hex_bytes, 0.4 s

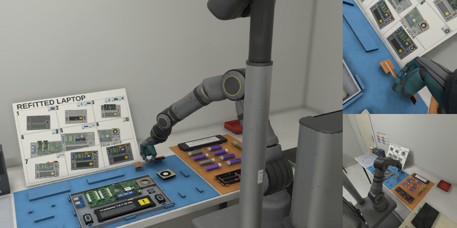R -101 616 1191, 0 99 -10, -67 8 74, 0, tips 15 30 91, 16 45 92, 6 38 54. Base. Camera 637, -1 34 94, 100 2 0

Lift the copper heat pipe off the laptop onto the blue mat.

7FF803819800800800FFF800800800800800800800800800800800800
